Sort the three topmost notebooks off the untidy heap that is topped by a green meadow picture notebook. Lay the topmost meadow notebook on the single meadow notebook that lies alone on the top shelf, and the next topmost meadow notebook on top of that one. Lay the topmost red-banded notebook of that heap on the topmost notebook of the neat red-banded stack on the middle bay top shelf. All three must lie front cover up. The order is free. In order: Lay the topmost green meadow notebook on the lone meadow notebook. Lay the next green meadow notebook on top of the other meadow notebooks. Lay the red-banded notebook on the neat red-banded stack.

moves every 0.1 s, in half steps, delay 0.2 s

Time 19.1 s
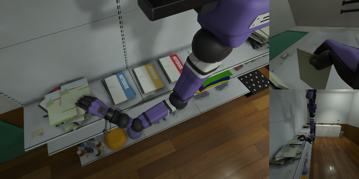C561 R425656319408506540489401490000t517540621i520557622m503551623r488548618l472551606e550674330

hold
R500500500502502501500
hold
hold
hold
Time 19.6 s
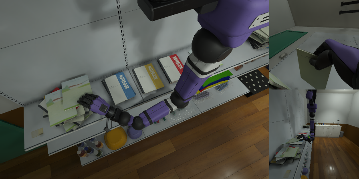C561 R426656321409504540490401489000t516539622i520556621m503551623r488548618l472551606e551674331

B497500500
B492500500
Rt497521491 B486500500
B480500500
B475500500
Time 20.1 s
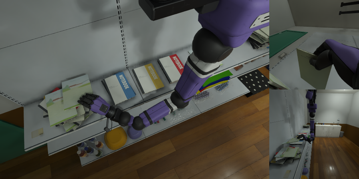C561 R427656322409504541491401489000t516539622i520556621m503551623r488548618l472551606e552674331

B469500500
B464500500
B458500500
B453500500
B448500501
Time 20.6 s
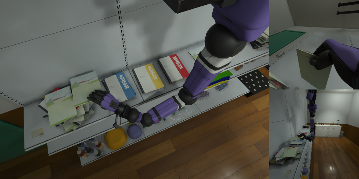C561 R439656327409504541491401489000t516539622i520556621m503551623r488548618l472551606e564674336

B444500501
B440500500
Rt496520490 B437500500
B433499500
B430499501
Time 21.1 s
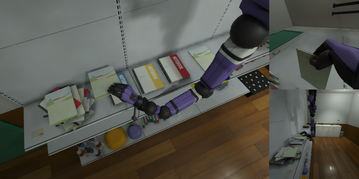C561 R464656337409504541491401489000t516539622i520556621m503551623r488548618l472551606e589674346

B427500500
R501500498 B425501500
B423500500
B422499501
B421500501
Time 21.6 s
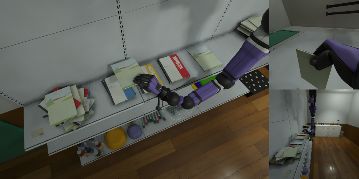C561 R497656351409504541491401489000t515539622i520556621m503551623r488548618l472551606e622674360

B420500500
B420500500
B421500500
B422500501
B423500501
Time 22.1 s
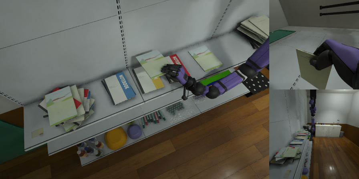C561 R534656366409504541491401489000t515539622i520556621m503551623r488548618l472551606e659674376

B424500500
B426500500
B429500500
Rt496520491r500498499 B432500501
B436500500
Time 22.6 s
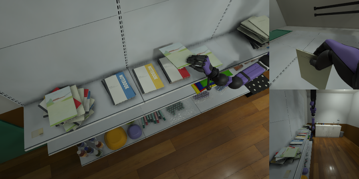C561 R570656381409504540491401489000t515539622i520556621m503551623r488548618l472551606e695674391

B439501500
B443501500
B447500501
B452499500
B457500500
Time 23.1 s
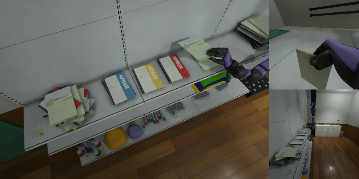C561 R600656393409504540490401489000t515539622i520556621m503551623r487548618l472551606e725674403

B462501500
B468500500
B473500500
Rt495520491 B479500500
B485500500
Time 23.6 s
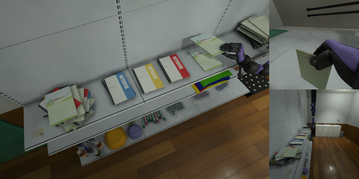C561 R620656401409504540490401489000t515539622i520556621m503551623r487548618l472551606e744674411

B491500500
hold
hold
hold
hold
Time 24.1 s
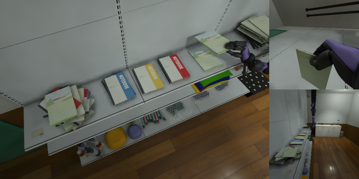C561 R626656404409504540491401489000t515538622i520556621m503551623r487548618l472551606e751674414

hold
R499502502500500500500
R500510506494500498500
R499520513487502495500
R497536518480502490500
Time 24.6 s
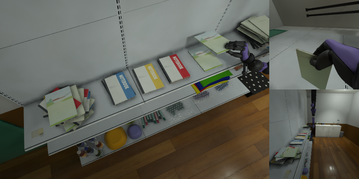C561 R626656404409505540490401489000t515538622i520556621m503551623r487548618l472551606e751674414

R495546524475504488500
R496554526471504486500
R496556520473504487500
R498554516480504490500
R497548512490502494500t496515494i500490497m501495498
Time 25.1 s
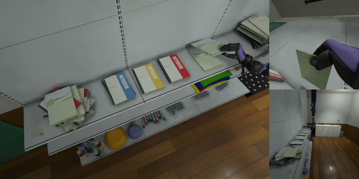C561 R625667409411521539481402510000t515538622i520555621m503551623r487548618l472551606e750674413

R499536508t498505498i500497499m501498499r500499500
R500524504t500499500i500501500m500501500r500501500l500501500
R499514497t500498500i500502501m500502500r500503500l500502501
R499510493499500497500t500497500i500503501m499503500r500504500l500504501
R499514491496500490500t500497500i500504501m499504500r500505500l500505501
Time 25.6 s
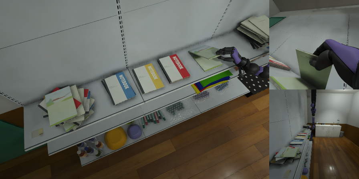C561 R625677411412528539477404517003t515536622i519557621m503552623r487548618l472551606e748674412

R501520492493500480500t500489499i500512501m500515499r500514501l499514501
R499524491494498474500t500484499i501514501m501514500r500518501l499516501
R497524490492498471500t500484498i501510500m502513499l500515500
R497526492490498472500t500489499m501508500r500510500
R498526495490498472500i501501499l501505499
